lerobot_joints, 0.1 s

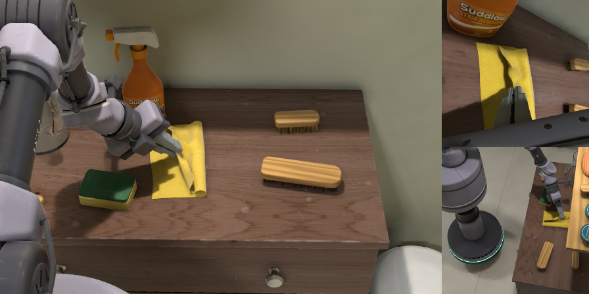R joints 45 68 87 -105 34 61, 366 -516 35, -6 -63 -77, -39 -69 60, 2. Torso joints 216. Camera -432 114 1028, 52 -49 -70, -69 -72 -1
{"j1.pos": 44.9, "j2.pos": 68.4, "j3.pos": 87.3, "j4.pos": -105.1, "j5.pos": 34.3, "j6.pos": 60.5, "grip.pos": 2, "t1.pos": 215.8}

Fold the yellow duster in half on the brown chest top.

{"j1.pos": 45.0, "j2.pos": 68.4, "j3.pos": 87.3, "j4.pos": -105.1, "j5.pos": 34.3, "j6.pos": 60.5, "grip.pos": 3, "t1.pos": 215.8}
